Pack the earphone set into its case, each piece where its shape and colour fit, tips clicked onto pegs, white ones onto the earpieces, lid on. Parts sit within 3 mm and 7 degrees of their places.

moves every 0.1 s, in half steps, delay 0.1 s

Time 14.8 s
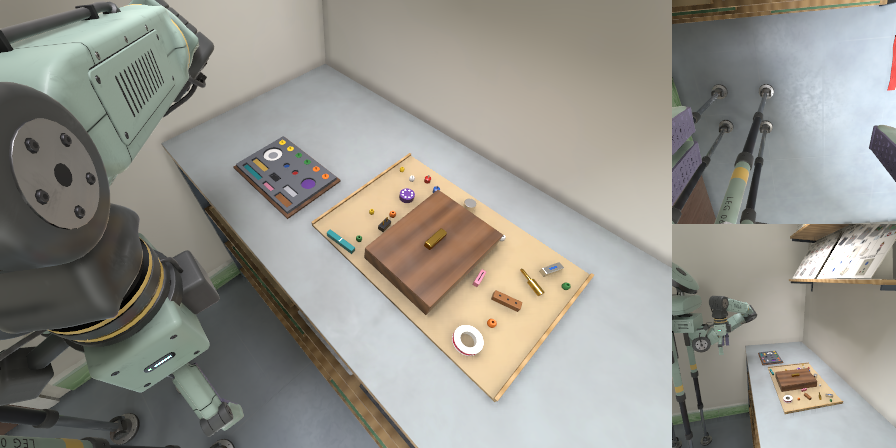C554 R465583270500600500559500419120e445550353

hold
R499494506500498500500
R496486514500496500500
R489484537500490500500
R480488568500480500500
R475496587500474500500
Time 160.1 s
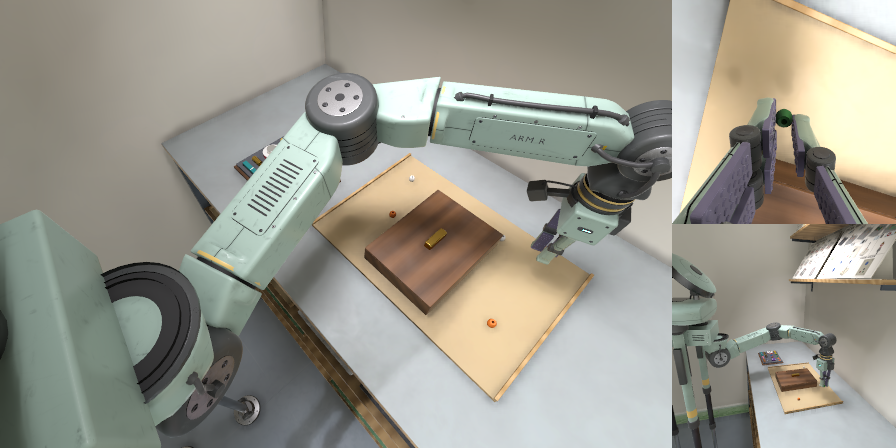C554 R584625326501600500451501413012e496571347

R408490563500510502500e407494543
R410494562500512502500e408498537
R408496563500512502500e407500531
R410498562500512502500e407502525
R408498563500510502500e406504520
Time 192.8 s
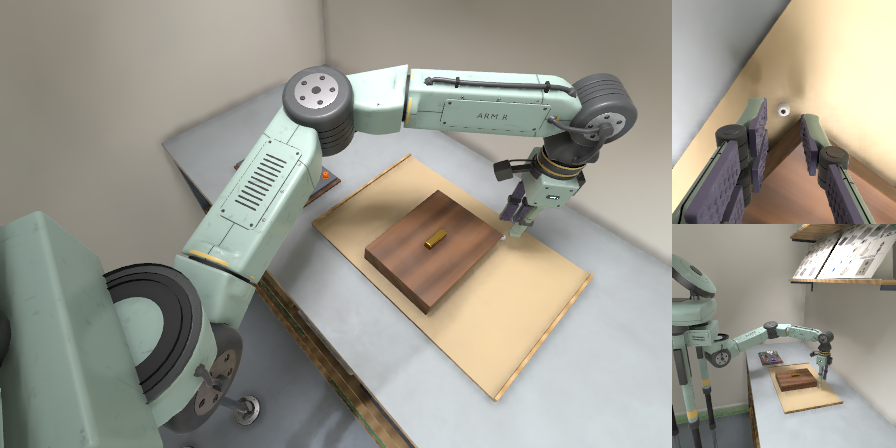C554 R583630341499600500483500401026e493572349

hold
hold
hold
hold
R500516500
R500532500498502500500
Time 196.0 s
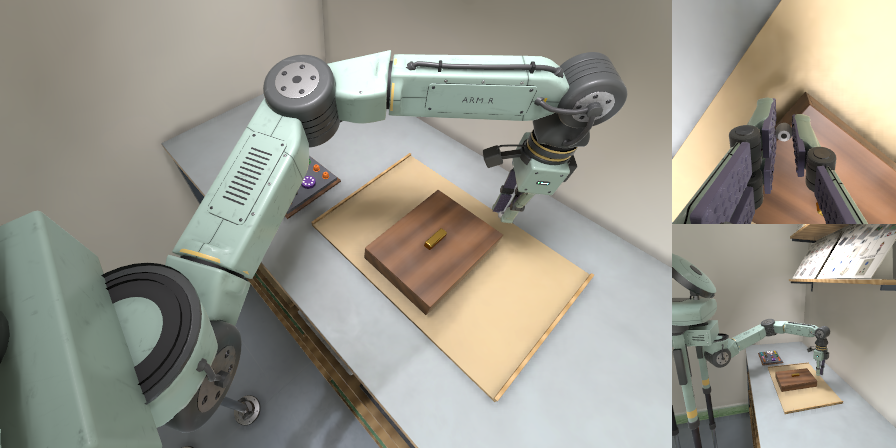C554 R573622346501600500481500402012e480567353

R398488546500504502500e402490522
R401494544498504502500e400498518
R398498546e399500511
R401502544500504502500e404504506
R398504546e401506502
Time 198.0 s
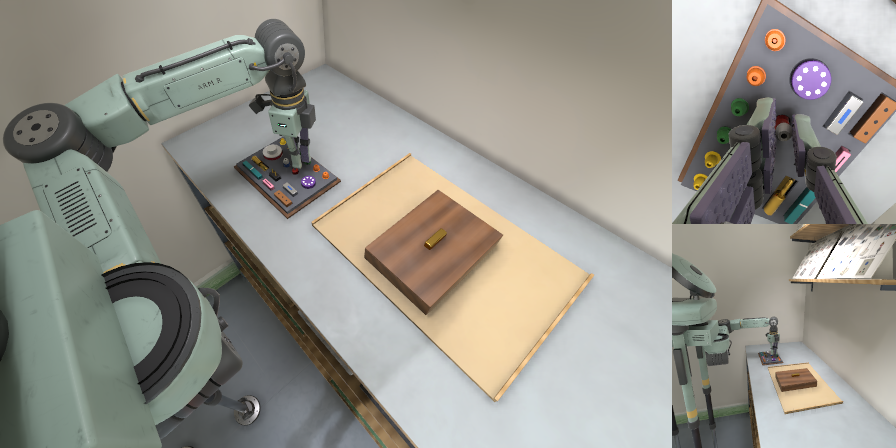C554 R474630389500600499470499405012e398578341

hold
hold
R500504500
R500508500
R500514500
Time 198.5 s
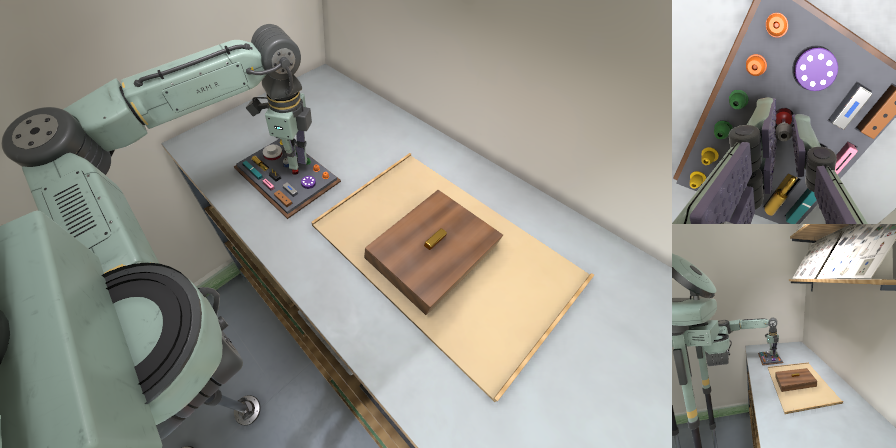C554 R472632390500600500470500405012e397579340

R500516500
R500520500
R500522498500502500500
R500520498
R500514500500500500500
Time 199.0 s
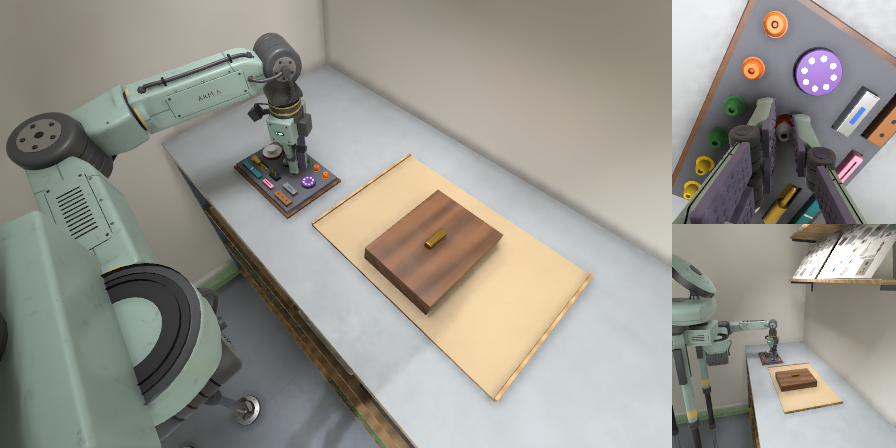C554 R472635390500600500469500405012e397581341

R500504500
R500500500
R500498500
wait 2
R500500500500500500510
R500500500500500500506
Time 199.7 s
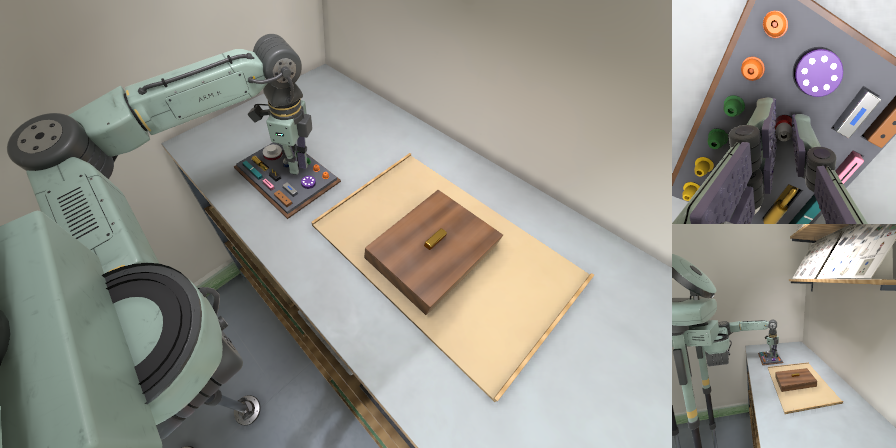C554 R472635390500600500469500405012e397581341

hold
hold
R500494500
R500484500
R507472497500498500500e502480498
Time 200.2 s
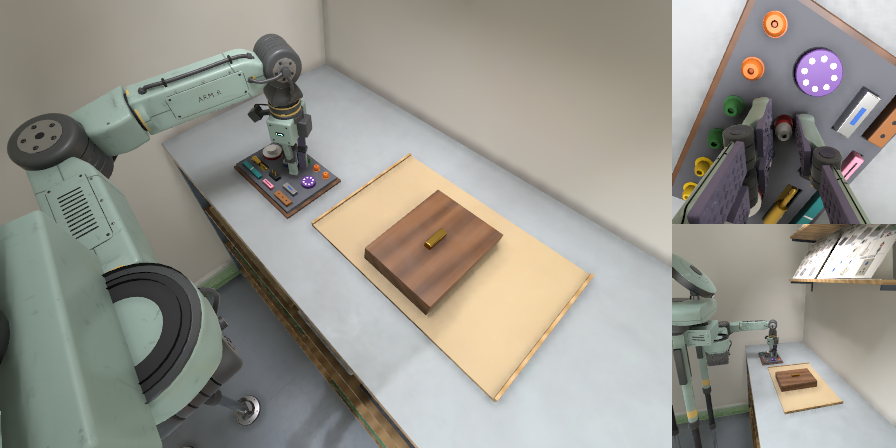C554 R472634390500600500469500405018e397580340

R516464488500494500500e510472501
R534460475500486500510e514470504
R555460458500478500500e527470512
R571462446500472500500e534466515
R578466439500468500500e542466518
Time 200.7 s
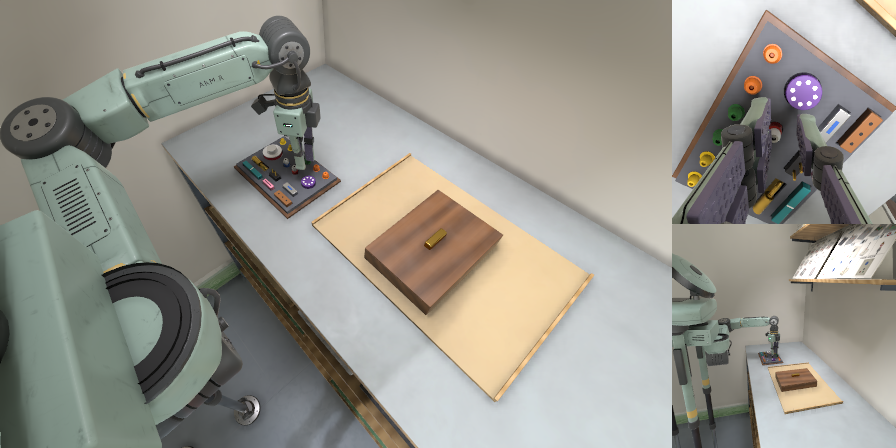C554 R481625383500600500481500402026e402572342

R580470437498466500500e546464519
R580474437498466500500e552464520
R582478437498466500500e556468520
R582480437500468498500e560466517
R582480437500466498500e566480522
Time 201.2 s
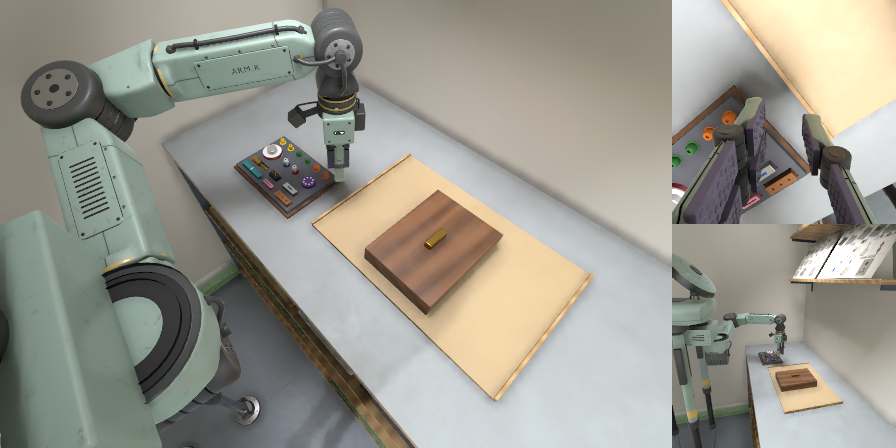C554 R502618366500600500512500401028e416563347

R582480435500466500500e571498529
R584484436498466500500e575492523
R582486435498466500500e582492520
R580488437500466498500e582502520
R584490436500466498500e587494513
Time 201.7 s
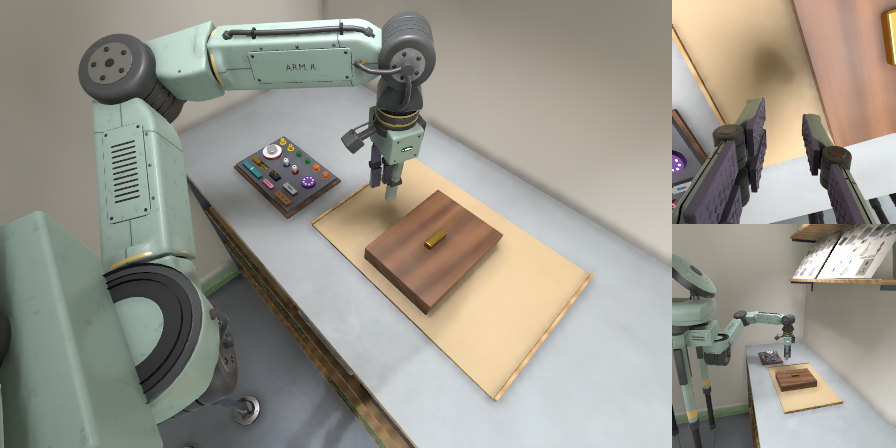C554 R524613349499600500542500409028e437561354

R579496441500466498500e586496509
R571500446498470500500e581512510
R555504456498476500500e564512507
R534510473500486498500
R516510488500494498500
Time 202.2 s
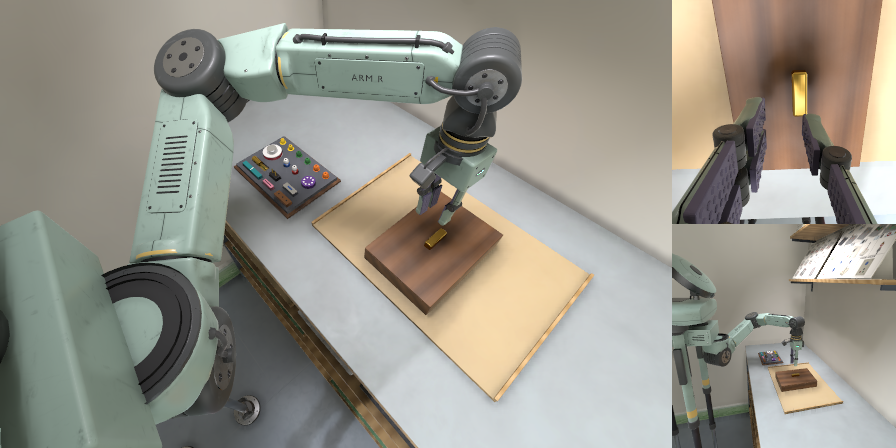C554 R543613335499600500564500423028e456561355

hold
R502502500
hold
hold
R500512500
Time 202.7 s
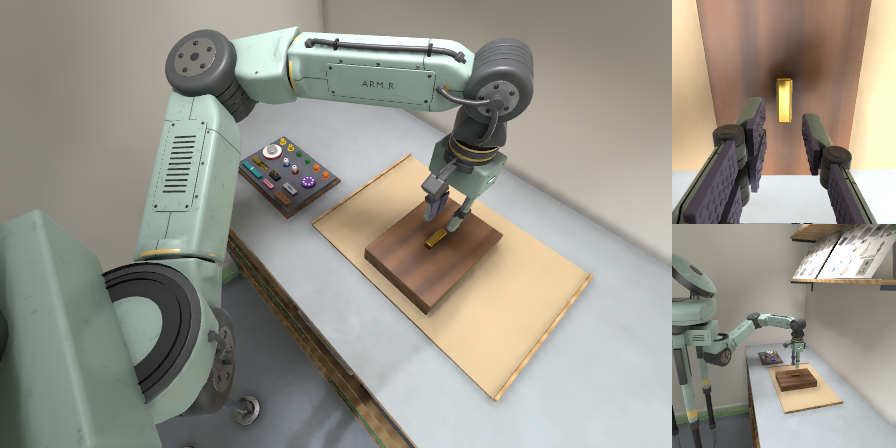C554 R544614335500600500565500424028e456562355

R500526500
R500544500500498500500
R500554500
R498554498e499520506
R500546500e497514504
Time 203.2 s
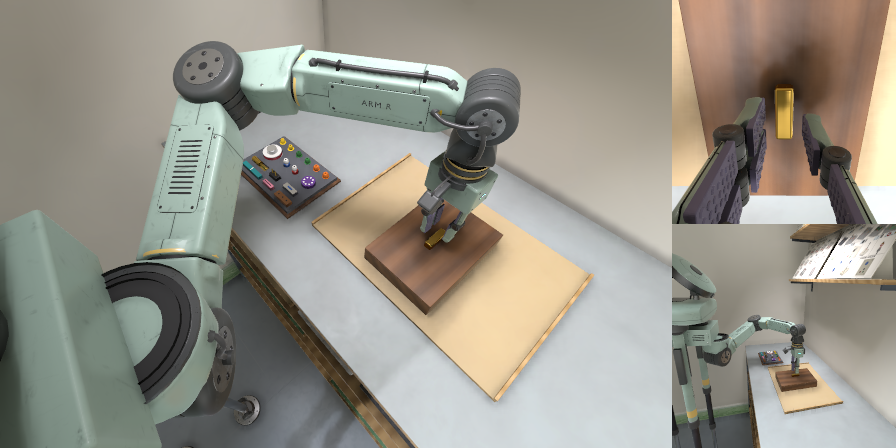C554 R544625334500600500566500425028e456567357

R500532500
R500518500
hold
R500502500
R500500500500500500472
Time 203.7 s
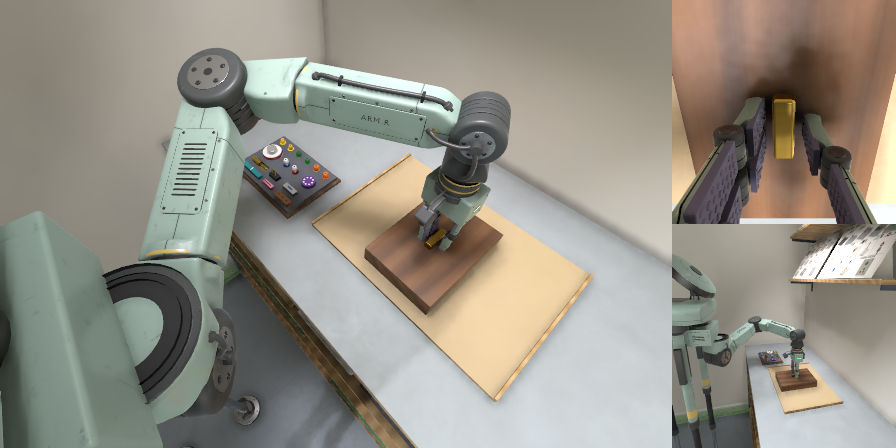C554 R544630334500600500566500425028e456569358

hold
R500500500
hold
hold
hold
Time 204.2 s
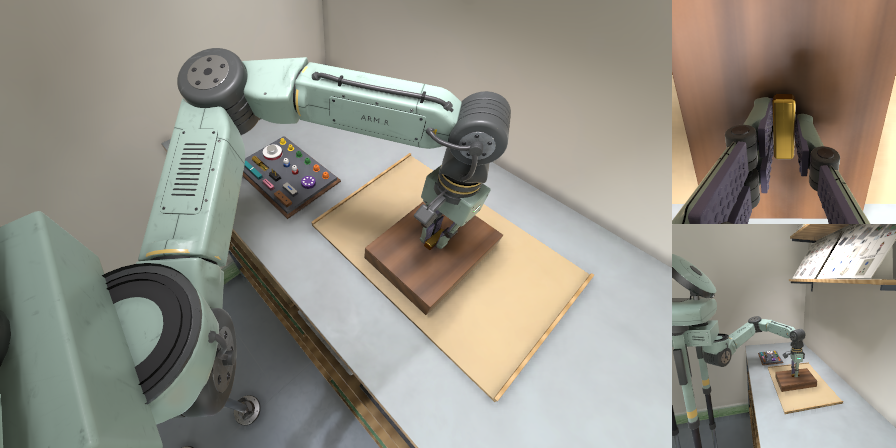C554 R544630334500600500566500425016e456569358

hold
hold
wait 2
R500488500
R498476502500502500500
R489468508500506500500
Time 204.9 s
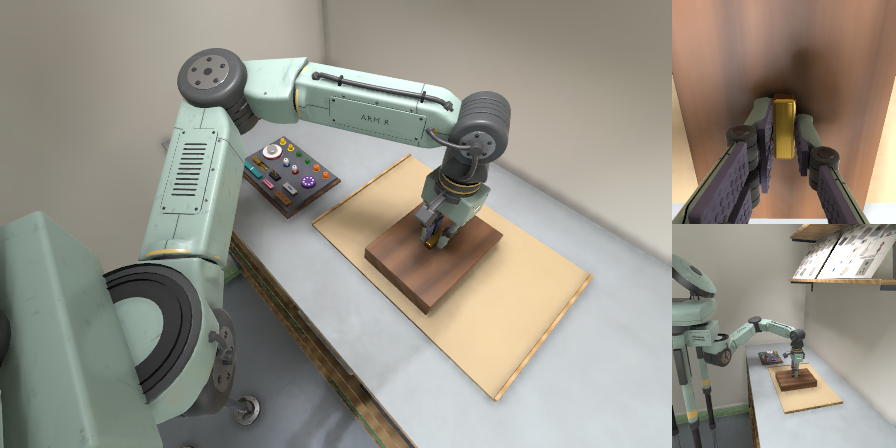C554 R544628334500600500566500424016e456568357

R477466517500512500500
R461468529500522500500
R446474538500530500500e439500499
R437480545500534500500e432506498
R434484547500536500500e432512496
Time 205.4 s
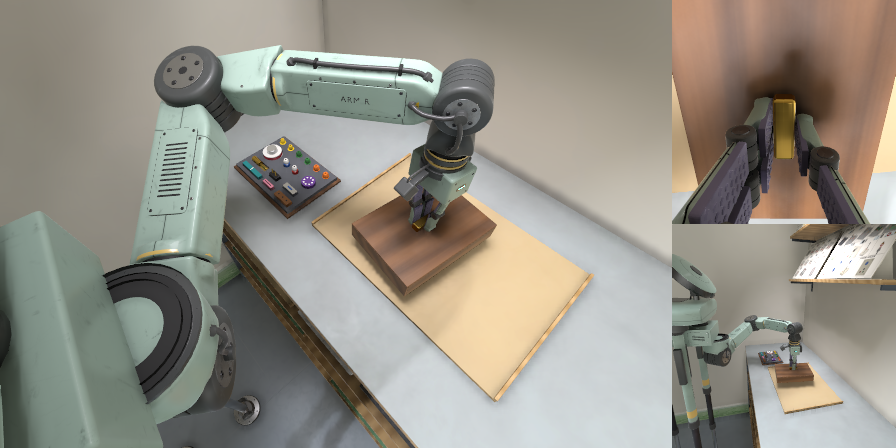C554 R534620341501600500551500414016e443568357

R434488549500538500500e434520494
R434488549500536502500e436520493
R434490547502536502500e441516489
R436492547502536500500e441516487
R434494547500536500500e440510483
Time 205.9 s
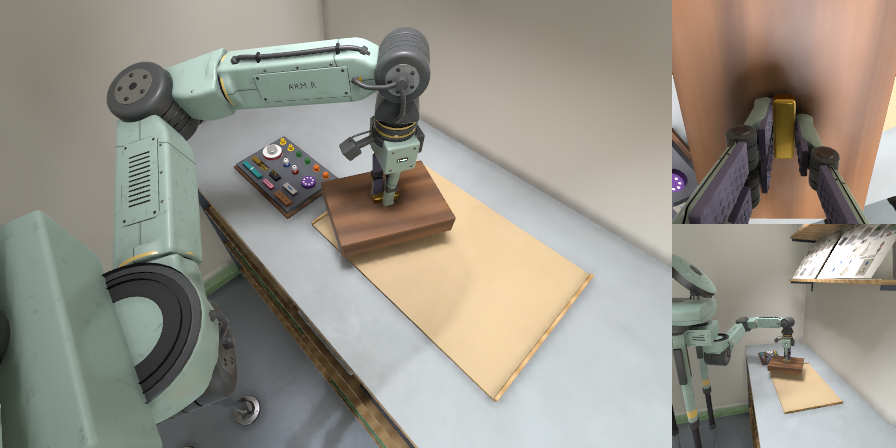C554 R517617354500600500519500402016e426573355

R434494549500536500500e439490475
R436494547500536500500e445488474
R434494549502538502500e449498476
R436496547502536502500e451494475
R434498549500536500500e452490471
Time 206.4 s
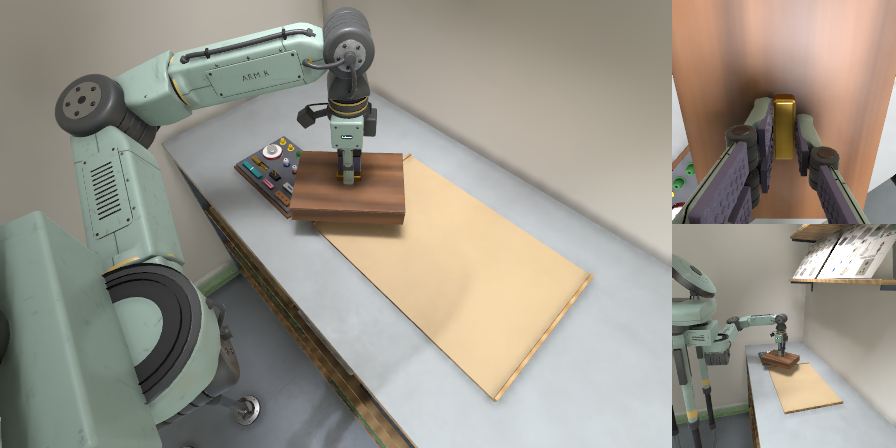C554 R501616365500600500488500401016e414573350

R434498547500536500500e457502475
R434500549500538500500e459512478
R436500547502538500500e463496474
R432502549502538500500e466490473
R434502547502536500500e471504479
